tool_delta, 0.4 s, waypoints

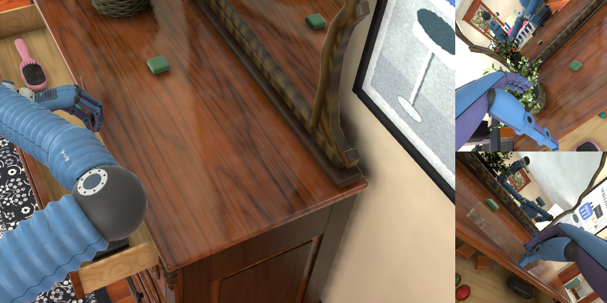R -266 1017 930, 54 84 9, 80 -54 28, 2, tips 15 27 144, 24 44 142, 7 45 141, -10 46 138. L -376 807 1257, 0 100 0, -89 0 -46, 116, tips 15 27 139, 23 -111 142, 6 -111 142, -11 -112 137. Camera 1058, 3 77 64, 100 -4 0

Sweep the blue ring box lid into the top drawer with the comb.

R517550501500500500498t500516499i496489494m500497499r500498499 L500501499500500500500
